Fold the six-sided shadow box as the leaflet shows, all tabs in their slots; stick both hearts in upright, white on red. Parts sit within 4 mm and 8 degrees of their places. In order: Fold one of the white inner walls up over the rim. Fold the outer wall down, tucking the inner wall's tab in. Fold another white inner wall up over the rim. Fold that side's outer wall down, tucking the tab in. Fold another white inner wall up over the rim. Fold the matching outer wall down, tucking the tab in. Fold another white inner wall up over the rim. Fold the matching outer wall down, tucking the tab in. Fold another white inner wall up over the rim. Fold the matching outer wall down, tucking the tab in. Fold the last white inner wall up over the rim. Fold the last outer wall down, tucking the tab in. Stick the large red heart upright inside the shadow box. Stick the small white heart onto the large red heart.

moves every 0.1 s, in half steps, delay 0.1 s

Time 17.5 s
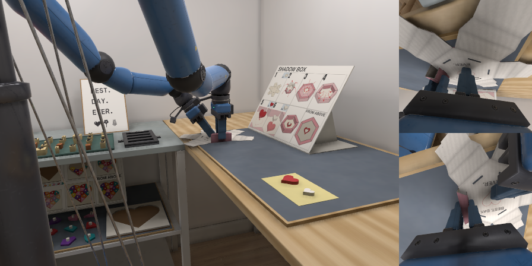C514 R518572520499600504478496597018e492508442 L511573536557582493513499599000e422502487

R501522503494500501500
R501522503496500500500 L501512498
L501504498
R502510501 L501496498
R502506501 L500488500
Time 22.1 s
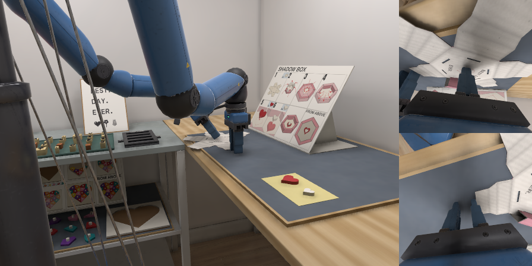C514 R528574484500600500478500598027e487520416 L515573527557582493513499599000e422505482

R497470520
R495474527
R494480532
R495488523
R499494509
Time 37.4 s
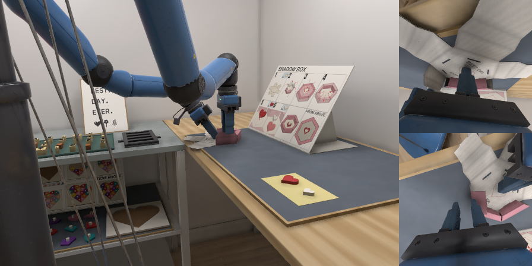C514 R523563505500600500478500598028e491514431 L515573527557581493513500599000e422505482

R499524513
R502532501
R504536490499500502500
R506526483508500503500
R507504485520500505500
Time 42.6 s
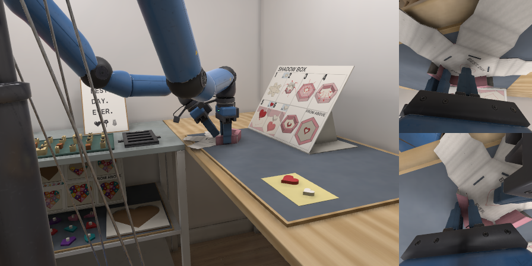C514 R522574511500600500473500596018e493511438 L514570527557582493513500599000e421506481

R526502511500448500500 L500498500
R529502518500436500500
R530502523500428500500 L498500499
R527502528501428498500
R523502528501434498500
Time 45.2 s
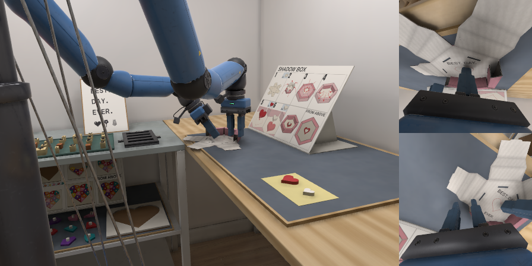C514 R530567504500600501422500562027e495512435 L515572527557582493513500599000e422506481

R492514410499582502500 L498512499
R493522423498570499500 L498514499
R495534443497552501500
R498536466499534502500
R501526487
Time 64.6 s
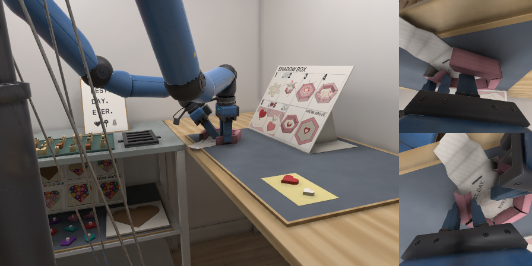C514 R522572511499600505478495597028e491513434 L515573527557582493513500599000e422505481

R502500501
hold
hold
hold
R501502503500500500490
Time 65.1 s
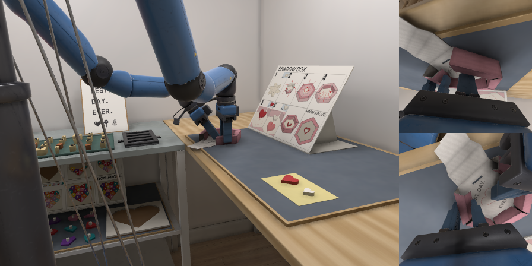C514 R522572511499600505478495597028e491513434 L515573527557582493513500599000e422505482

R501502503500500500490
R502502501500500500490
hold
R502502501499500502493
hold
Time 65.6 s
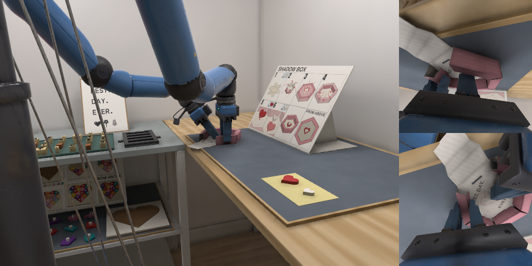C514 R522572511499600506478494597021e491513434 L515573527557582493513500599000e422505482

hold
R502502501498500499500
R502506501496500500500
R502512501492500497500
R502518501492500497500
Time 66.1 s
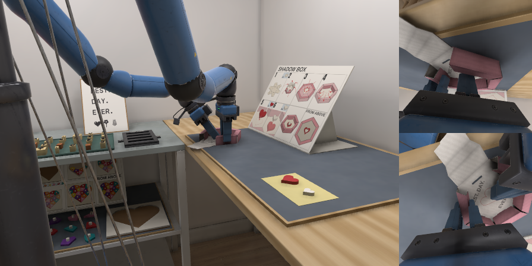C514 R522572511499600505478495597019e492512435 L515573527557582493513499599000e422505482

R502524501491500499500
R503526499 L500510500
R501526498 L500504500
R502518501 L500496500
R502506501 L498488499
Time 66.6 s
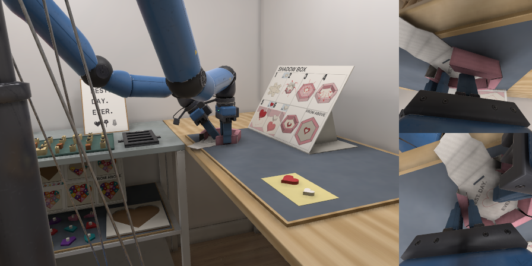C514 R522574510500600500477500597018e492511437 L515573527557582493513499599000e422506481

R506504501500492500500 L500484500
R513504506500476500500 L500488500
R521504508500462500500 L502494501
R528504512500448500500 L501498503
R531504519500436500500
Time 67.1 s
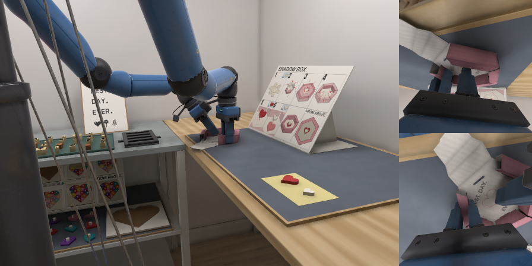C514 R525574512500600500457500590017e494509440 L514570527557582493513500599000e421506481

R529504525500428500500
R527504528500428500500
R523504528500434500500
R518504528500442500500
R511504523501454498500
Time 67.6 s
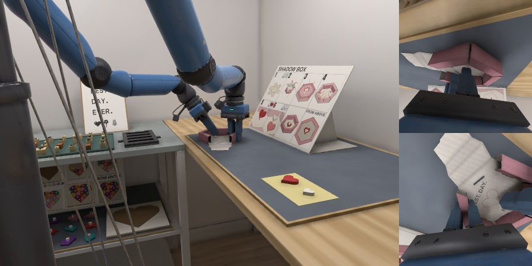C514 R532574519500600499411500546017e500502449 L514570527557582493513500599000e421506481

R505504515501470498500
R503504507
hold
R500504500500500500500
hold
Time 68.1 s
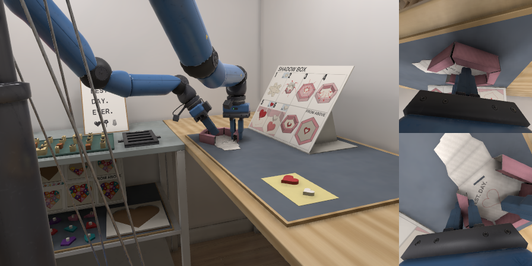C514 R533574522500600500404500529017e501500451 L514570527557582493513500599000e421506481

hold
R500500500
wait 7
R500500500500500500511
hold
hold
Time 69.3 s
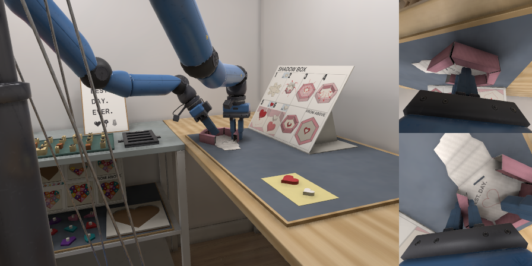C514 R533574522500600499404500529017e500500451 L514570527557582493513500599000e421506481

hold
hold
hold
R499492494
R493470477 L501504498
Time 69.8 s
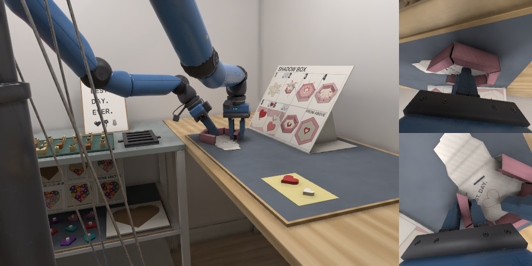C514 R533574522500600499404500529028e500500451 L514570527557582493513500599000e421506481

R489456453502508501500 L501510498
R487468433500534500500 L501510498
R488490420500562500500 L501508498
R490506414500576500500 L501510498
R491512412499580502500 L500512500
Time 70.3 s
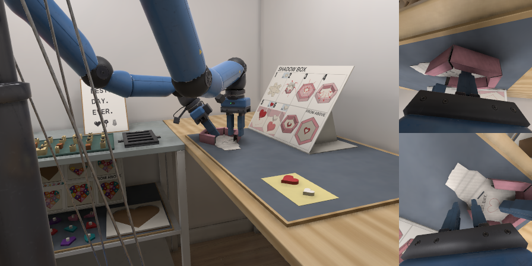C514 R530567503500600501423500564028e494513432 L515573527557582493513500599000e422506481

R491514412499582502500 L500510500
R493516416498578499500 L497514501
R493528435498560499500
R496538457499542502500
R498532480499522502500
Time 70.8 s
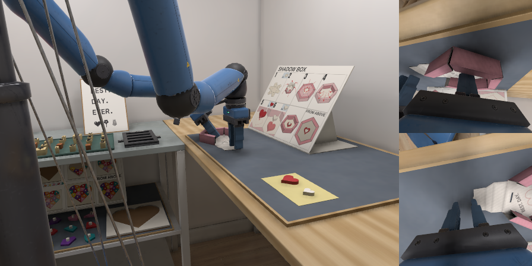C514 R528573483500600500476500597028e487520415 L515573527558581493513499599000e422505482

R500518496
hold
hold
R501504510
R500502519
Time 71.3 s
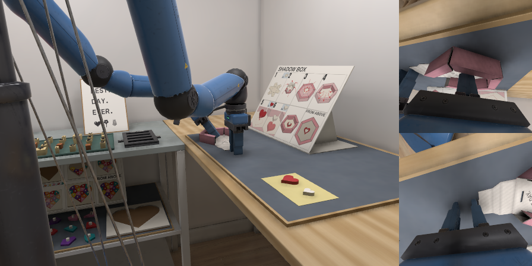C514 R528575483500600500479500598028e487520415 L515573527558581493513500599000e422505482

R500492519
R500482512
R499474513
R498472518
R496474526
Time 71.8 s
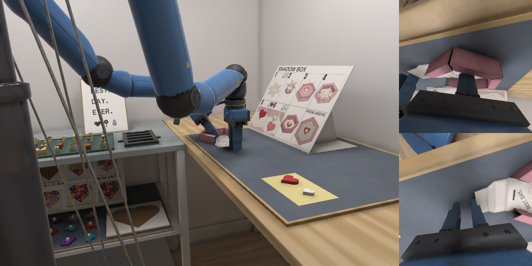C514 R527571485500600499478501598027e487520417 L515573527558581493513499599000e422505482

R494478532
R497488524
R501496510
R505504489
R507512474
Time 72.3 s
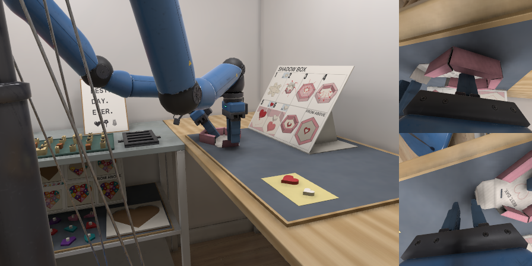C514 R527567489500600500478500598028e489519420 L515573527558581493513500599000e422505482

R508524472
R508532479
R503532495
R499526509
R497504517
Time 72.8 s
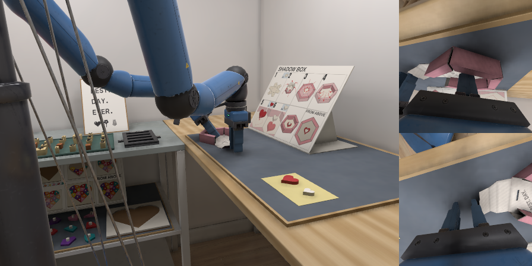C514 R528575484500600500478500598028e487520416 L515573527558581493513500599000e422505482

R495482523
R495478527
R495488527
R496504521
R499516516
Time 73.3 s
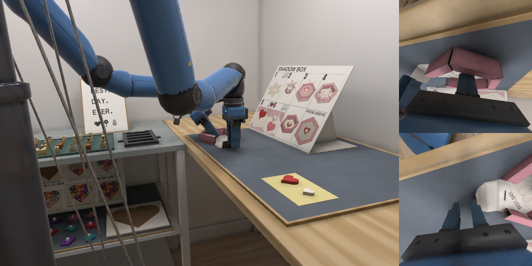C514 R526571490500600500478500598028e488519420 L515573527558581493513500599000e422505482

R499518509
R500512504
R500496504
R500478507
R499470516
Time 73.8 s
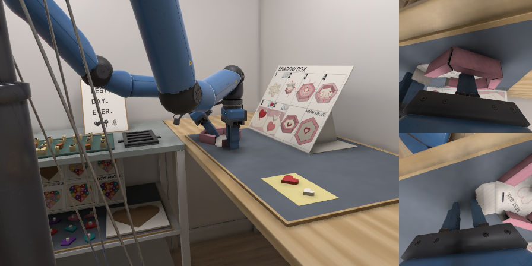C514 R526572491500600500478500598028e489519421 L515573527558581493513500599000e422505482

R498468522
R495468530
R493474538
R493484542
R494492541
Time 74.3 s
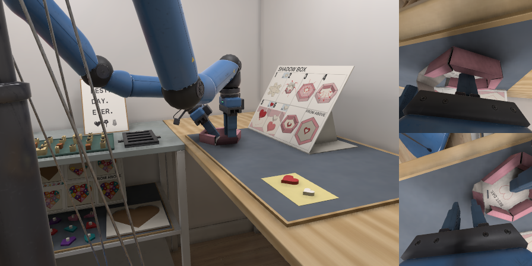C514 R524564498500600500478500598028e490516426 L515573527558581493513499599000e422505482

R495498539
R494506536
R496516526
R499526513
R503532499
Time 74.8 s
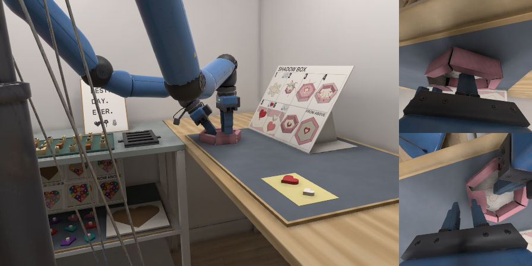C514 R522564507500600501478499598029e491513434 L515573527558581493513500599000e422505482

R505536489500500500500
R506526483508500503500
R507504485520500505500
R506488487529500506500
R504480490531500507500
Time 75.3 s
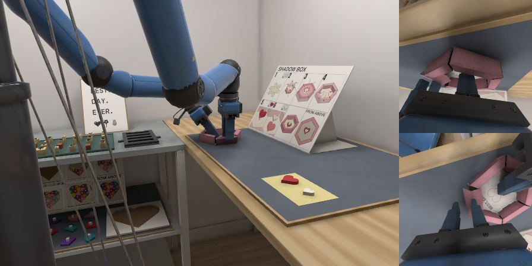C514 R523567504497599512478488597028e490516428 L515573527558581493513500599000e422505482

R503488495518500504500
R503498499506500501500
hold
hold
R500510500509500501500
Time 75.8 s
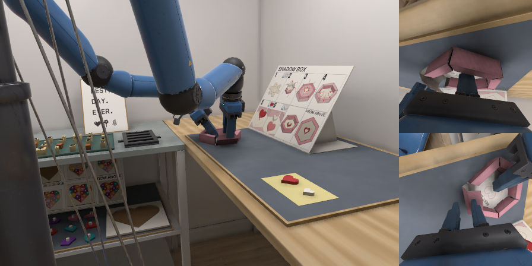C514 R524565503495597524479476595028e489519420 L515573527558581493513500599000e422505482

R500518500518500504500
R500524504518500504500
R501526510512500503500
R498522515
R497518520497500501500
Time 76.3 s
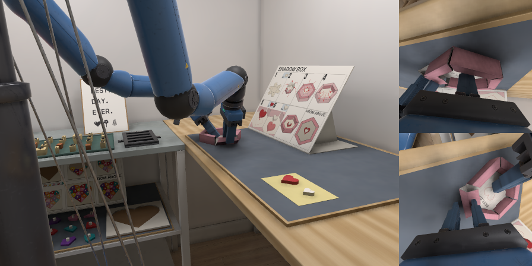C514 R523570505492593536480463591028e487520415 L515573527558581493513499599000e422505482

R495514523488500497500
R495508523482500496500
R497506520477500495500
R499504516473500495500
R499500513471500494500
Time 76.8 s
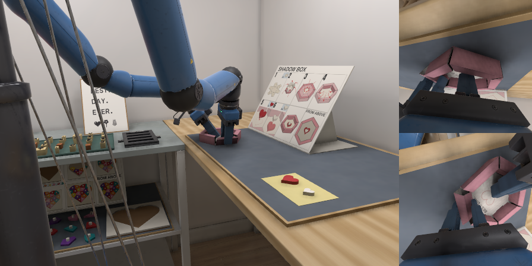C514 R522572509495598521479478595029e489518424 L515573527558581493513500599000e422505482

R498500511472500492497
R500500507482500496509
R501500503
R502500501500500500490
R502500501
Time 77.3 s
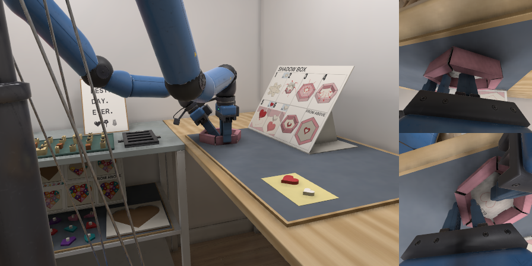C514 R522572511499600505478495597028e491513434 L515573527558581493513500599000e422505482

hold
R501502503500500500504
R502502501
hold
hold
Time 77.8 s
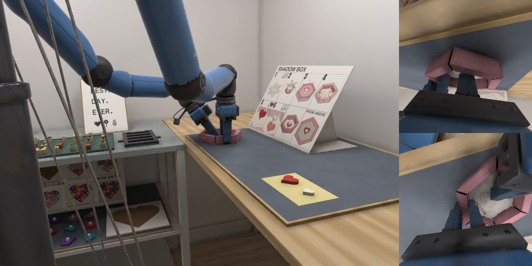C514 R522572511499600506478494597021e491513434 L515573527558581493513500599000e422505482

hold
hold
R501502503499500502490
R501502503499500502490
R502502501500500500490
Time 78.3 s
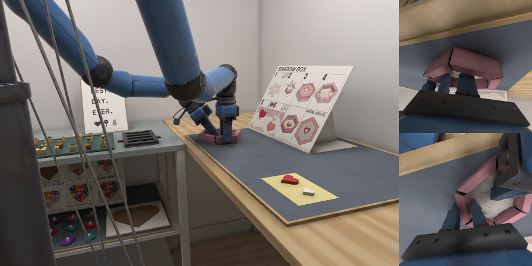C514 R522572511498600505478495597026e492513434 L515573527558581493513500599000e422505482

R502502501500500500490
R501502503
hold
hold
R501506503497500498500
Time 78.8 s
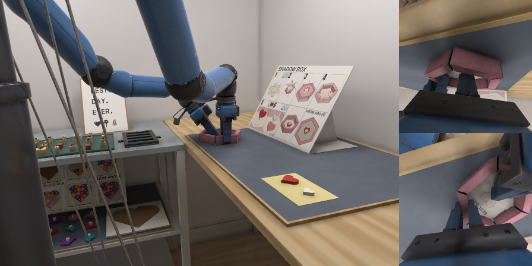C514 R522572510498600505478495597018e491513434 L515573527558581493513500599000e422505482

R501512503494500499500
R501516503494500499497
R501520503494500499500
R501522503
hold
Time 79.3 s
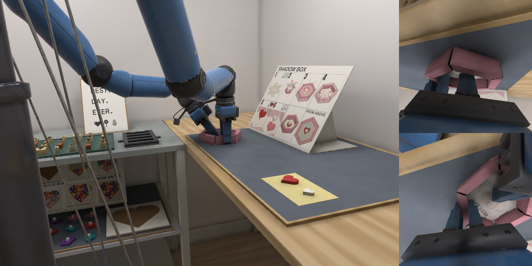C514 R522573511500600500478500598018e492511437 L515573527558581493513499599000e422505482

hold
R502502504
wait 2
R502502504500500500500
hold
R501502503
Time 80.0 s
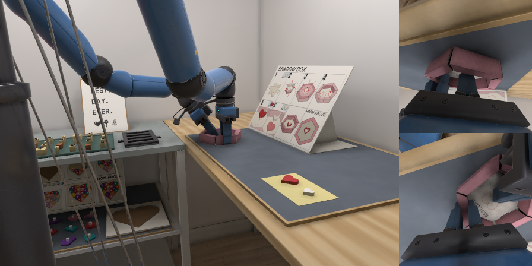C514 R522574511500600500478500598017e492511437 L515573527558581493513500599000e422505482

hold
hold
hold
R501502503500500500539
hold
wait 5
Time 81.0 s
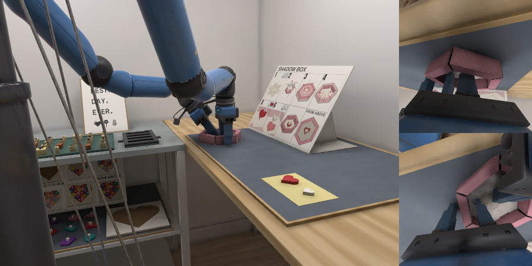C514 R522574511500600500478500598056e492511437 L515573527558581493513500599000e422505482

hold
R502492501 L494506501
R502462501 L480478502
R504444486500494500500 L462448500
R515454446500474500500 L447434491
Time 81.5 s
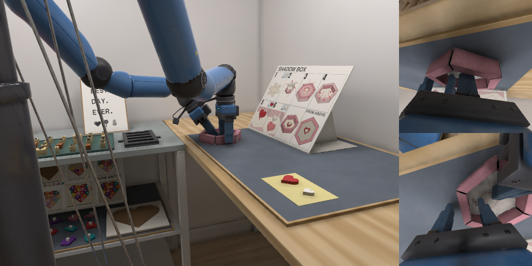C514 R522568511500600500477500597056e492512436 L512569527557582493513500599000e417509479

R529476407500454500500 L432442477
R536492388500444500500 L416454460
R539500383497442501500 L409466449
R541502384497442501500 L404474446
R541502384498440499500 L415476455
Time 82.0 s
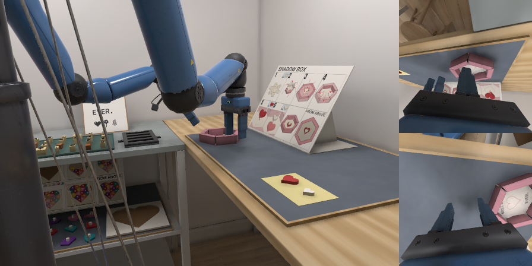C514 R531563485500600501437499578056e489520416 L491556518557582493513499599000e399520465

R539502383498440499500 L452486475
R539502383498440499500 L486496492
R541504384498440499500 L499502497
R542504383497442501500
R539502383497442501500
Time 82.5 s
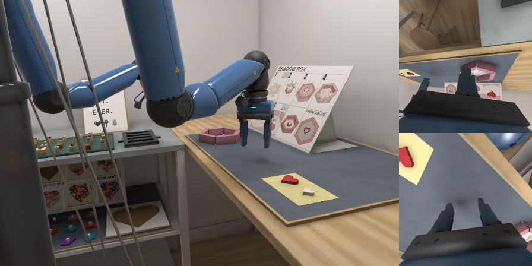C514 R542564453500600501405500531056e482523401 L482554513557582493513500599000e394521461

R539500383498440499500
R539500383498440499500
R535508390498446499500
R527530418498458499500
R518542448498474499500
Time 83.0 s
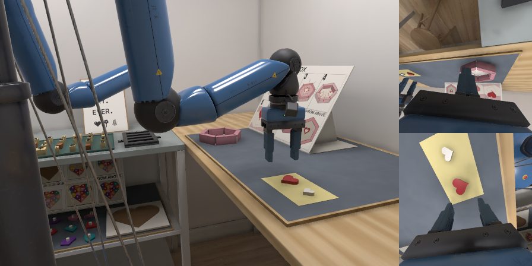C514 R551564425500600501401500483056e479523397 L482554513557582493513500599000e394521461

R509528475498488499500
R503508492498496499500
hold
R498500499
hold
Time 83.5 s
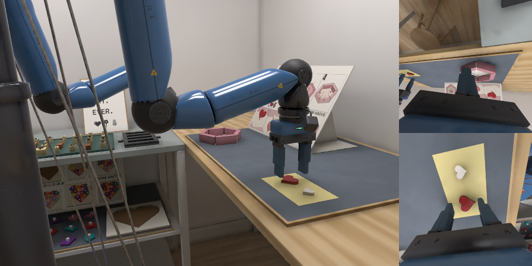C514 R553570418500600500404500471056e478523396 L482554513557582493513500599000e394521461

hold
hold
R498498499
hold
hold
R496510502
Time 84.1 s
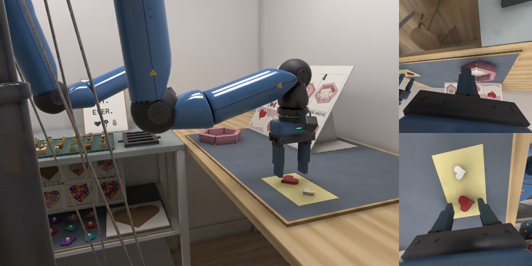C514 R553570418500600500404500471056e477523396 L482554513557582493513500599000e394521461

R492520505
R493522503
R499518502
R500510500
hold
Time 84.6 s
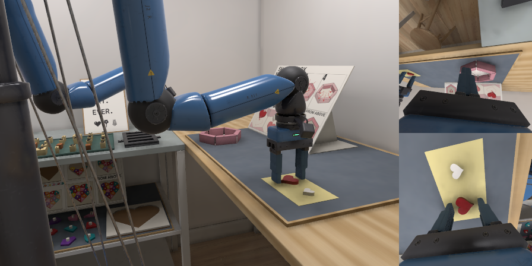C514 R552574419500600500404500471056e476523395 L482554513557582493513500599000e394521461

hold
hold
R500500500500500500477
hold
hold
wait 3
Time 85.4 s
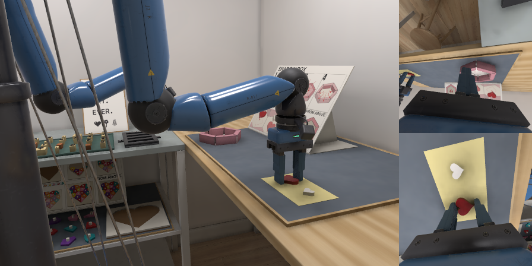C514 R552574418500600500404500471039e476523395 L482554513557582493513500599000e394521461

hold
hold
R499480502
R498448503
R490440527500506500500
R478456566500520500500
